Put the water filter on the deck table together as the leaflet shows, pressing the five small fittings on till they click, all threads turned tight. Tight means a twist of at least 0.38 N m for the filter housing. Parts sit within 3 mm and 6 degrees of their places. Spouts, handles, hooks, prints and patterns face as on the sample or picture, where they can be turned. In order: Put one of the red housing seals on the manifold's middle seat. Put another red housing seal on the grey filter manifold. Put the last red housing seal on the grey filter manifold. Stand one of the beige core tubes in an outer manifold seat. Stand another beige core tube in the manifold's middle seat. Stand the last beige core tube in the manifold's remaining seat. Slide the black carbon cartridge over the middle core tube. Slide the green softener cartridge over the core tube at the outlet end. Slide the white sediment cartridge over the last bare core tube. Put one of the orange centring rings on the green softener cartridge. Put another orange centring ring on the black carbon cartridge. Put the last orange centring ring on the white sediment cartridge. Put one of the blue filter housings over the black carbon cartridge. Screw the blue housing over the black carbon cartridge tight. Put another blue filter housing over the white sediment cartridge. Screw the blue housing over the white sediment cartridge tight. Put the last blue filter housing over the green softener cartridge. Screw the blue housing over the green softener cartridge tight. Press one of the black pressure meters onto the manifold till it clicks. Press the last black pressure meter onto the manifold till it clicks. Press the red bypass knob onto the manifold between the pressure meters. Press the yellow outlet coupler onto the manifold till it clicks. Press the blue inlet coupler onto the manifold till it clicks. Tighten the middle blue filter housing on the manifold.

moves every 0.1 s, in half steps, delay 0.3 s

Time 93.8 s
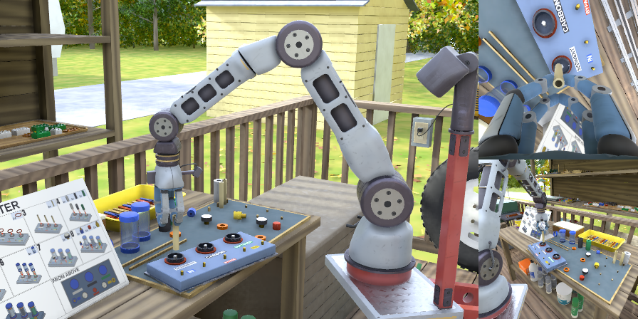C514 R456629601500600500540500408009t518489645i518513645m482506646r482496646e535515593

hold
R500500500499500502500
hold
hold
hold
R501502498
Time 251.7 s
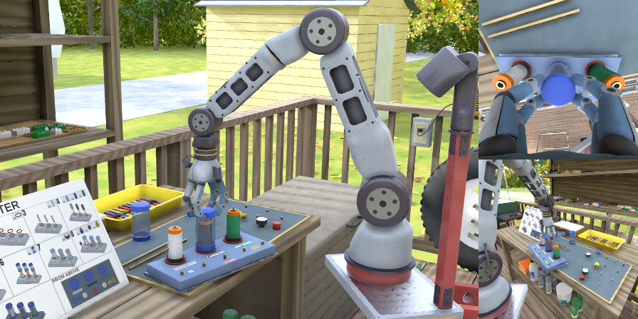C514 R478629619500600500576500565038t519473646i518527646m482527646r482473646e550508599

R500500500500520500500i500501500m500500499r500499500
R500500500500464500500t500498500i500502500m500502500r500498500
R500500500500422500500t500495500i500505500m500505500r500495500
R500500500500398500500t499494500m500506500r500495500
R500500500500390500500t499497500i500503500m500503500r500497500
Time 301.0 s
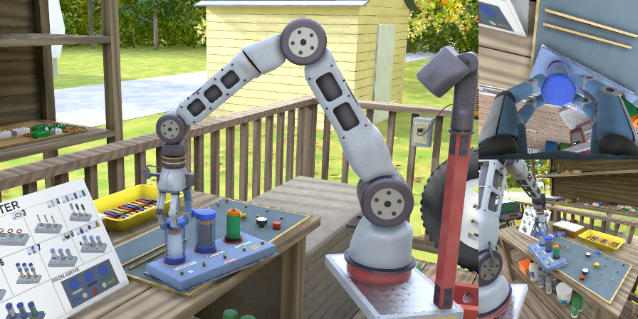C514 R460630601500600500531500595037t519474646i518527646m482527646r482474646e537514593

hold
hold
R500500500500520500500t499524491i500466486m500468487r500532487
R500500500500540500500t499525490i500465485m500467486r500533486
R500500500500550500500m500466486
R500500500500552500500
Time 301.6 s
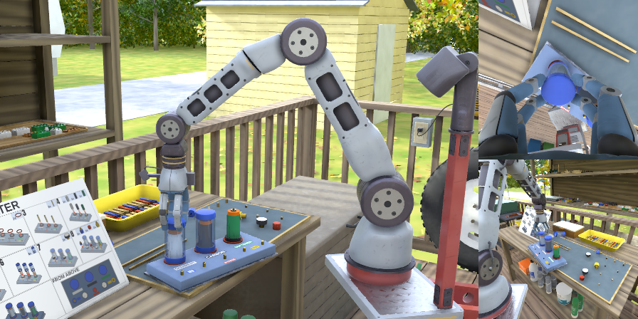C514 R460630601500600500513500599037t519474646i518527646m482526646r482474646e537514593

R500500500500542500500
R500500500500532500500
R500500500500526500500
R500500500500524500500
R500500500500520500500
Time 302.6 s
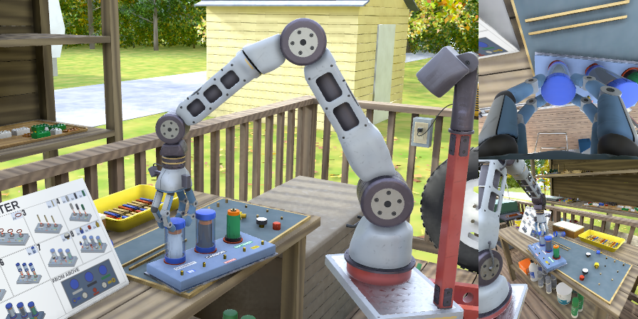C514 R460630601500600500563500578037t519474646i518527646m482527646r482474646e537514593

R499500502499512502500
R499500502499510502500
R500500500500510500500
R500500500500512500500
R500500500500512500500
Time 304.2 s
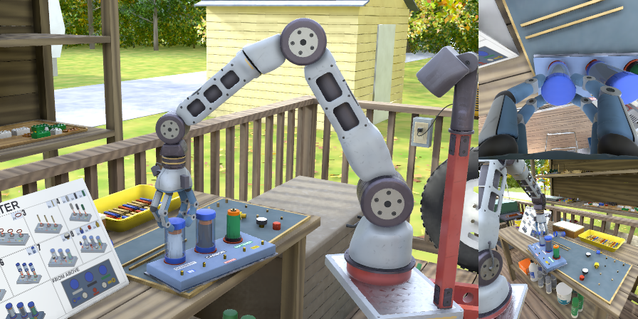C514 R460630601500600500571500571037t519474646i518527646m482527646r482474646e537514593

R500500500500500500500t500499500i500501500m500501500r500499500
R500500500500500500500
Rt500500499
R500502500500494500500t500500499i500501500m500500499r500499500
R500502500500470500500t500496500i500504500m500504500r500496500
R500500500500442500500t500494500i500506500m500506500r500494500
R500500500500414500500t499493501i500506500m500507501r500494501
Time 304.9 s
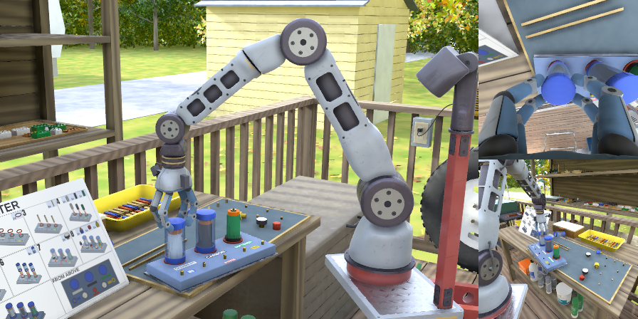C514 R460630601500600500570500572041t519472646i518529646m482529646r482472646e537514593

R500500500500396500500t499497500i500503500m500503500r500497500
R500500500500386500500i500501500r500499500
R502500501499384502500t500501500i500499500m500499500
R501500502499384502500
R499500502502384501500
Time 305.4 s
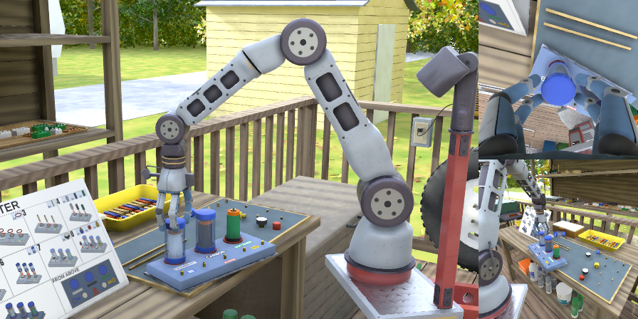C514 R460630601500600500518500598054t518465647i518535646m482535646r482466647e537514593

R498500499502384501500
R500500500500382500500
R500500500500382500500
R500500500500384500500
R500500500500384500500
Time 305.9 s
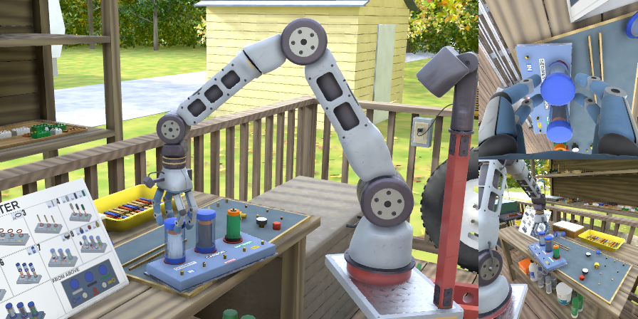C514 R460630601499600500423499563052t518466647i518534646m482534646r482466646e538513593

R500500500502388501500
R500500500502402501500
R500500500501424498500
R500500500501458498500
R500500500500484500500
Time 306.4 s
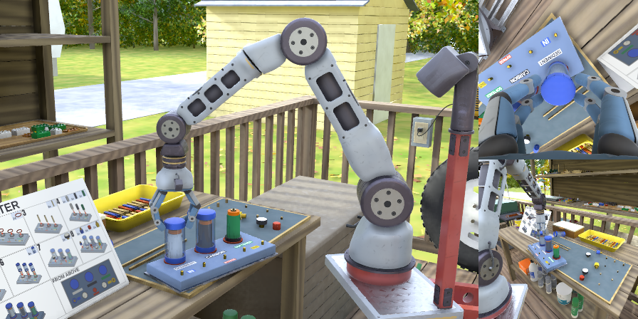C514 R460630601499600500407499464052t518466647i518534646m482534646r482466646e538513593

hold
hold
hold
hold
hold
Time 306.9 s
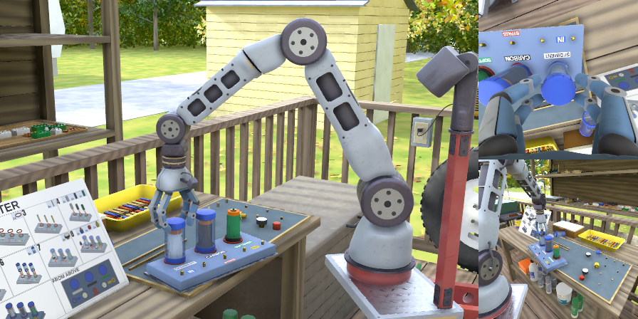C514 R460630601500600500426500433052t518466647i518534646m482534646r482466646e537514593

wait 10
R499480502t500497500i500503500m500503500r500497500
R493458504t500493500i500506500m500506500r500493500
R465450519499502504500t500494500i500506500
R435460535496502505500
R415470547494502506500
R405480553493502508500
R400490555495504511500
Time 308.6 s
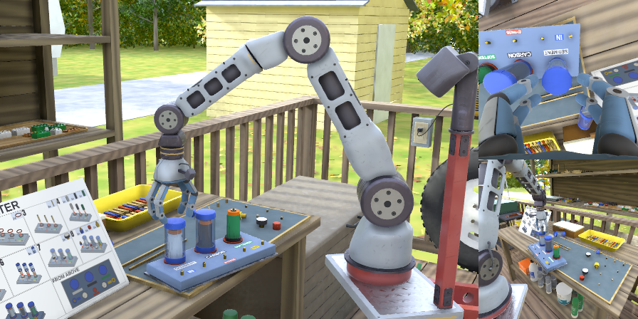C514 R457623603499600500426499433062t518461647i518538646m482538646r482461646e539513594

R400504553495504509500
R406530549493502508500
R413556547493502510500
R420570543495504511500
R426576538495504511500
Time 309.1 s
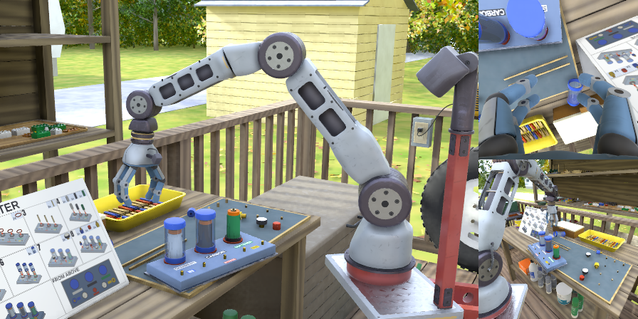C514 R432619616492600494424490435064t518460647i518540646m482540646r482459646e524524602

R436574524496502507500
R448564507498502506500
R465544498
R479526494499500502500
R491512495
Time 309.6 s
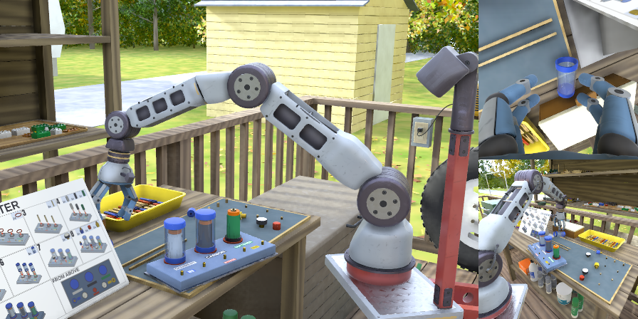C514 R411637626485598489424481438064t518460647i518540646m482540646r482459646e507543610

R495506496
hold
hold
hold
hold
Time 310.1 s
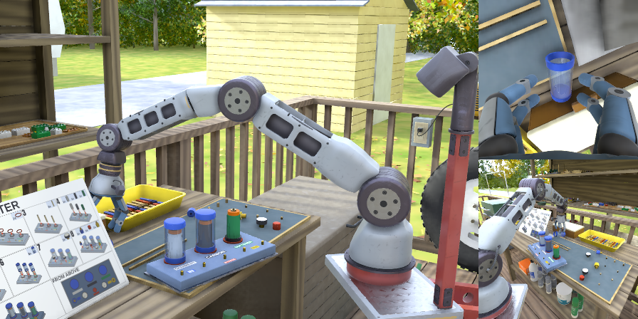C514 R405643625483598488424480438064t518460647i518540646m482540646r482459646e502550610

hold
R498516493500498500500
R494534486500496500500
R491546487
R490544493t500502500i500498500m500498500r500502500
R493542496t500505500i500495500m500495500r500505500
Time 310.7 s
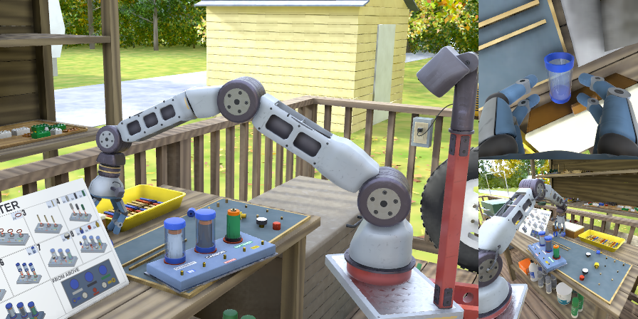C514 R405646624483598488424480438064t518460647i518540646m482540646r482459646e502551610

R495534496
R497518497t500505500i500495500m500495500r500505500
Rt500505500i500495500m500495500r500505500
Rt500505500i500495500m500495500r500505500
Rt500501500i500495500m500499500r500505500
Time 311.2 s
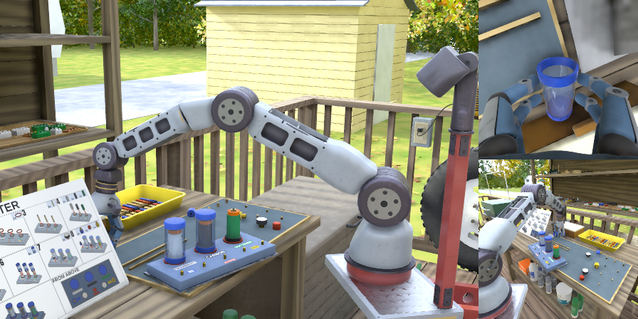C514 R403655623484598488425480437057t518464647i518537646m482536646r482463646e498557610

Rt500504499i500494499m500494499r500506499
Rt500512497i500484496m500483496r500516496
Rt500519495i500474492m500473492r500526493
Rt500519495i500473492m500472492r500527492
Rm500473492
hold
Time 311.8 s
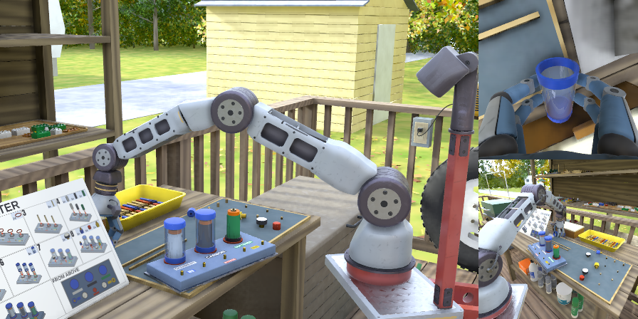C514 R403656622483598488425480437049t518468646i518532646m482533646r482467646e498557610

hold
R511490493
R521478487
R530470497502500501500
R538474514502504499500
R541478529506522494500
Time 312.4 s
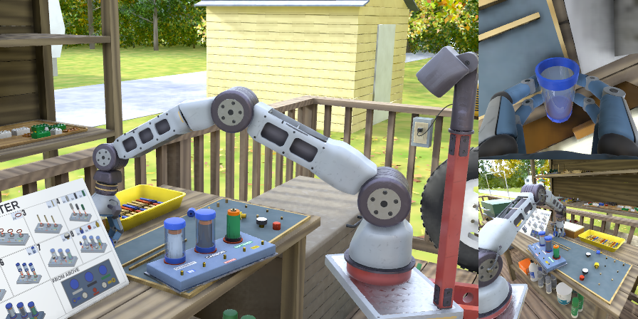C514 R403656622483598488425480437047t518468646i518531646m482532646r482467646e499556609

R540484535512540489500
R531492530517552486500
R522496523519560485500
R518500518521562487500
R516500517524562491500
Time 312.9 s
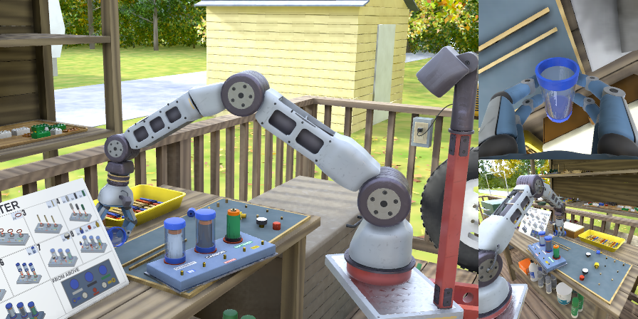C514 R413650626486599495416486448047t518468646i518531646m482532646r482467646e505546609

R516500517525562493500
R518504518526560496500
R522514523522550496500
R525526527517538499500
R518528522511522499500
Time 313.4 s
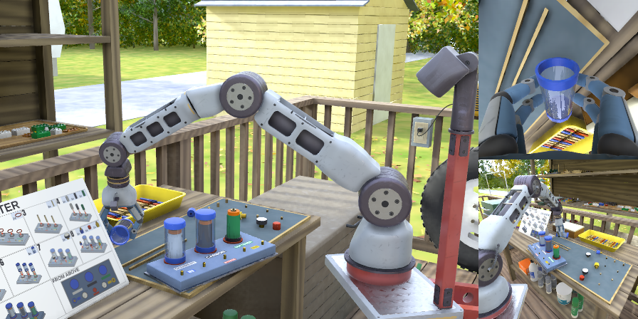C514 R419649632500598519400500500047t518468646i518531646m482532646r482467646e503547605

R510524509
R503516503
hold
R500500500
hold
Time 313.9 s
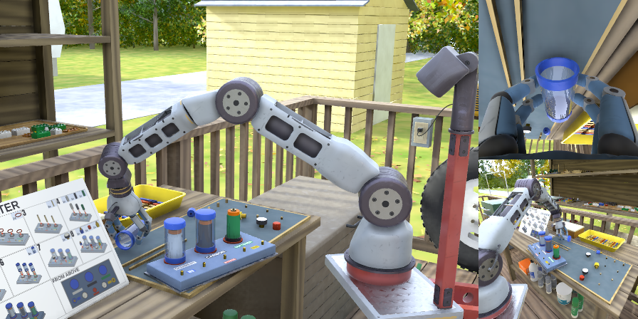C514 R424655638509595530404500528047t518468646i518531646m482532646r482467646e501550604

hold
R500502500
R500506500
R500508500
R500508500
R500508500
R500508500
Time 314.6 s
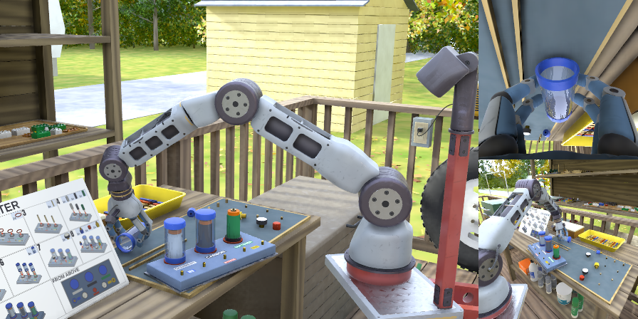C514 R424656638509595530404500528047t518468646i518531646m482532646r482467646e500551604

R500500500
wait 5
Rt500518495i500476493m500475493r500525493
Rt500509498i500488498m500488498r500512498
Rt500499500i500500501m500500501r500500501
Ri500501500m500501500r500499500
Rt500499500
Ri500500499m500500499r500500499
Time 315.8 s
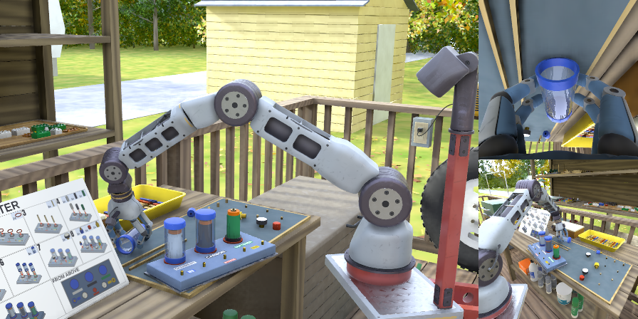C514 R424657638509595530404500528048t518468646i518532646m482532646r482467646e500552604

Rt500499500i500501500m500501500r500499500
Rt500495500i500505500m500505500r500495500
Rt500490500i500510500m500510500r500490500
Rt500492500i500508500m500508500r500492500
Rt500496500m500504500r500496500
hold
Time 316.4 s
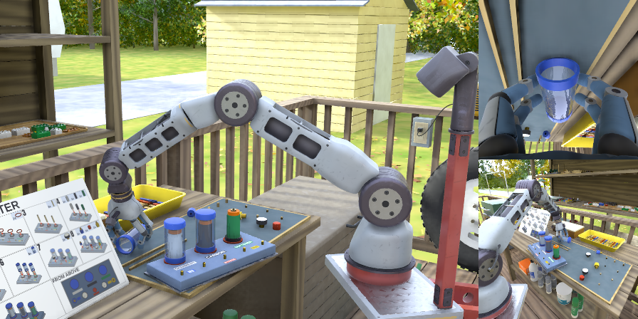C514 R424658638509595530404500528057t518463646i518536646m482536646r482463646e500552604

hold
hold
R501486504491500503500
R503476511477500506500
R506470521461500511500
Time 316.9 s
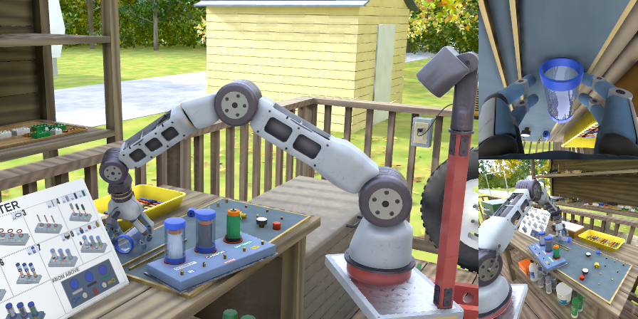C514 R424658638509595530404500528069t518457646i518542646m482542646r482457646e500552604

R506476527447500515500
R507472533436500518500
R506476535432498519500
R508476536431498521500
R508478534431500521500
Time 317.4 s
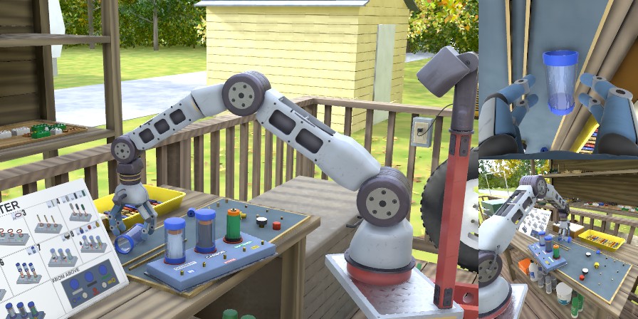C514 R425652641500600499404500528069t518457646i518542646m482542646r482457646e505547613

R507480531436500518500
R504484526447500515500
R503490518463500512500
R503494511477498508500
R503498505486498504500
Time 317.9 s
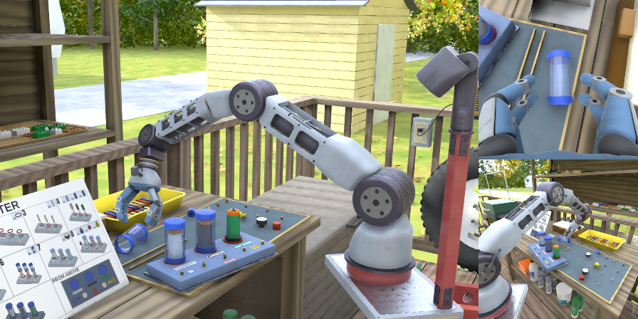C514 R426645648484582444404500528069t518457646i518542646m482542646r482457646e510554636

R502500501493500502500
R500500500
hold
hold
hold
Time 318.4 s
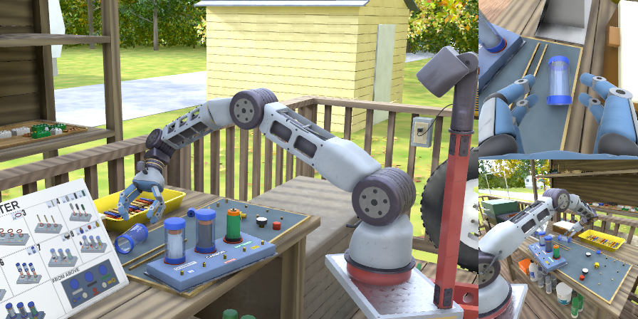C514 R427644650480571432404500527069t518457646i518542646m482542646r482457646e510561643

hold
R499520498
R496538493
R496550493
R497548495t500502500i500498500m500498500r500502500
R499544498t500505500i500495500m500495500r500505500
R499536496t500505500
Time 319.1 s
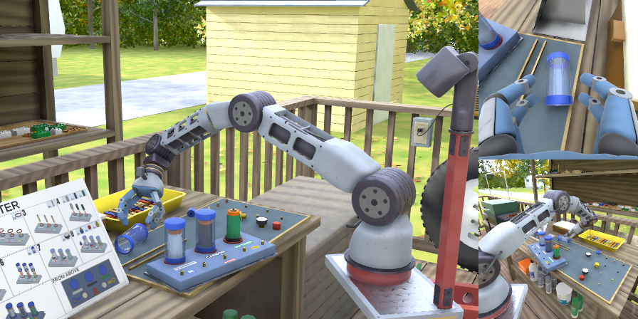C514 R426649649481571432404500527069t518457646i518542646m482542646r482457646e510563643

R499520498t500505500i500495500m500495500r500505500
Rt500505500i500495500m500495500r500505500
Rt500505500i500495500m500495500r500505500
Rt500505500i500495500m500495500r500505500
Rt500505500i500495500m500495500r500505500
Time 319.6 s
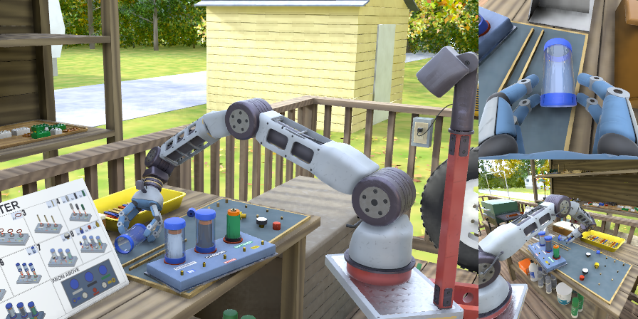C514 R426658648480571432404500527058t518463647i518537646m482537646r482462646e507569644

Rt500505500i500495500m500495500r500505500
Rt501500500i500501500m500495500r500505500
Rt500499500i500501500m500501500r500501500
Rt500509498i500487498m500488498r500511498
Rt500519495i500474493m500475493r500524493
Rt500525491i500465487m500466487r500534487
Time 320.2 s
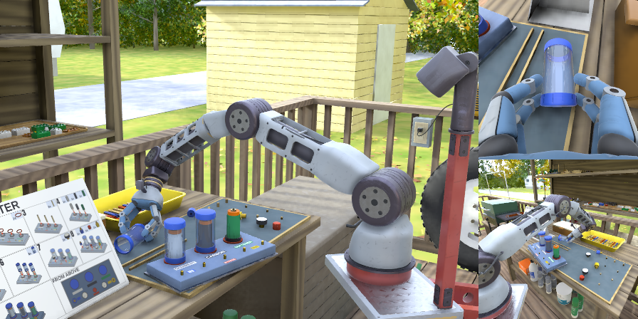C514 R426658648480571432404500527048t518469647i518532646m482531647r482469646e507569644

Rt500524492i500467488
R502496501501502498500
R504480499500504494500r500532488
R511458499500508487500
R522438496500516471500
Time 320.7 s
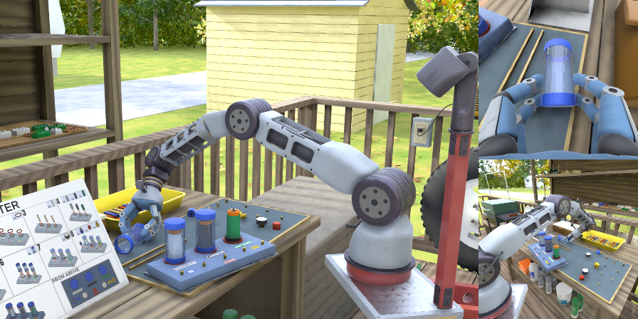C514 R426658648480571432404500527043t519471646i518530646m482529646r482471646e507569644

R535424494501524454500
R544418493500530444500
R548416494502532440500
R548414494504534439500
R548414492507536437500
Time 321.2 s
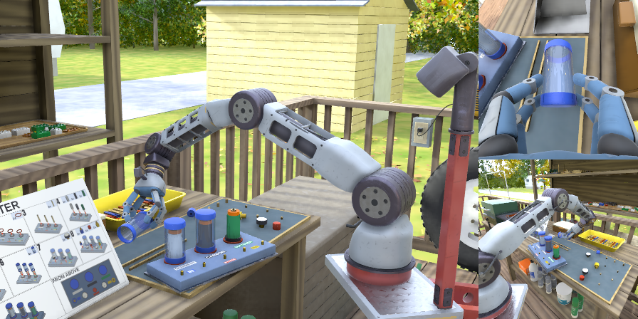C514 R431646648487574434410519539043t519471646i518530646m482529646r482471646e510560641

R548414492510538438500
R550418492512536439500
R559430491516536442500
R568448489519536443500
R581468487522538442500
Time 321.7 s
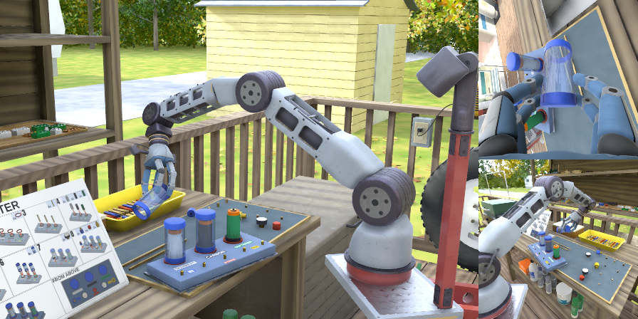C514 R444623646509578438449557565043t519471646i518530646m482529646r482471646e515547636

R590486486524538442500
R594492485527536446500
R596492485531536447500
R596492485535536448500
R594494487536534450500
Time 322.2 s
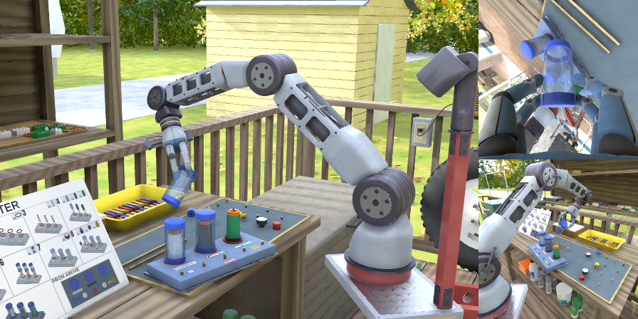C514 R464611643531578446506555583043t519471646i518530646m482529646r482471646e522535630

R583496488532530455500
R568498489528524463500
R546504493518516474500
R524508497510508486500
R509508499504504495500
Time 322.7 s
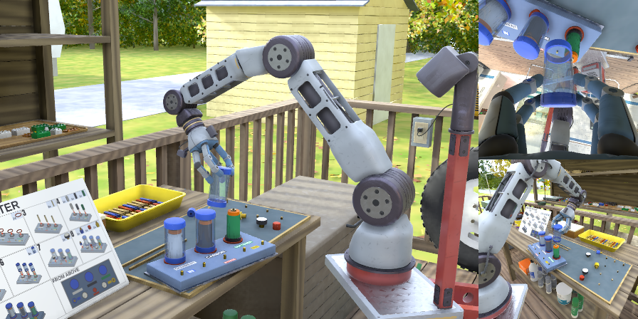C514 R489609640550574456551516585043t519471646i518530646m482529646r482471646e532524623

R502506499
hold
hold
hold
hold
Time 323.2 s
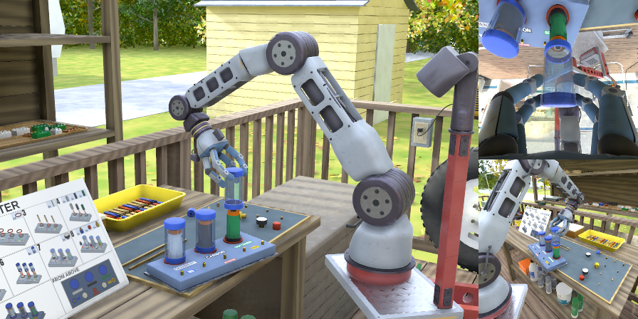C514 R496611639556572458559501581043t519471646i518530646m482529646r482471646e534522622

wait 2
R501500498501500502500
R501502498503500503500
R502502499
R500506500501500502500
R500508500
R500510500
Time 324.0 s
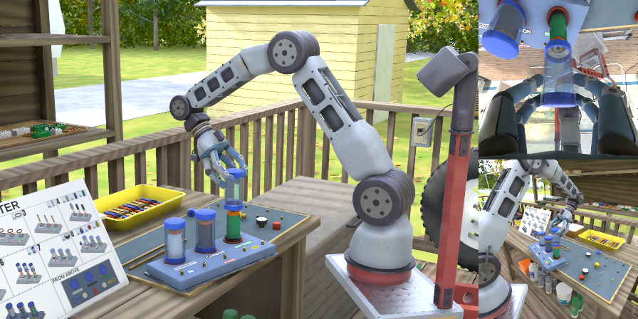C514 R496611638555573459559501581043t519471646i518530646m482529646r482471646e534521621

R500510500
R500510500
R500508500
R500506500
hold
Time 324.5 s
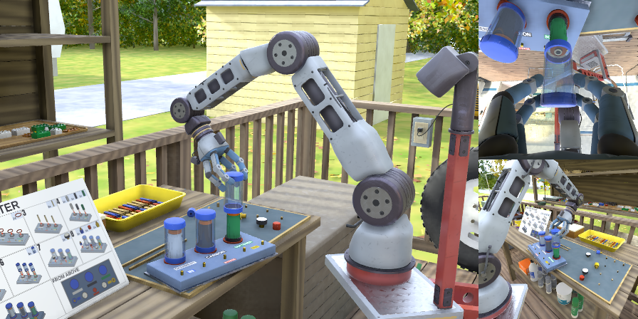C514 R496613638554574459559501581043t519471646i518530646m482529646r482471646e534522621

hold
hold
R500518500
R501540498
R500560500
R500566500
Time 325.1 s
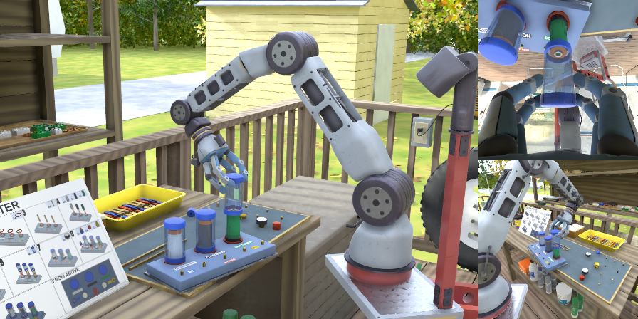C514 R497615638554574459559501581043t519471646i518530646m482529646r482471646e534522621

R500556500
R500538500
R499518502
hold
R500498500
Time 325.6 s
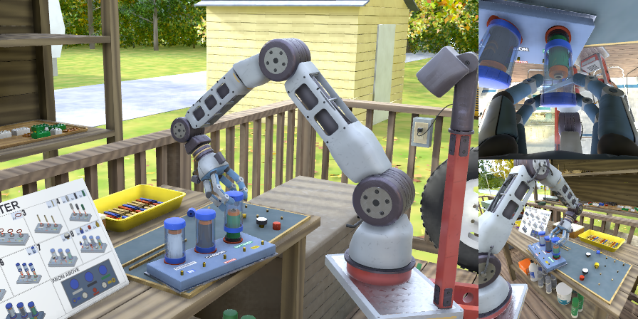C514 R497628638555573459559501581043t519471646i518530646m482529646r482471646e529527624

hold
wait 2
R500502500
R500506500
R499508498
R499508498
